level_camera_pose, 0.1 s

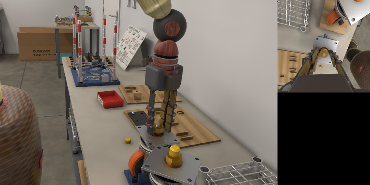R 81 355 636, 0 100 0, -82 0 -57, 42. Base. Camera 542, 3 38 93, 100 -7 0
R520589409500600500418500443042 B500500500

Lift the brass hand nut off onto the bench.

R520589409500600500400500490042
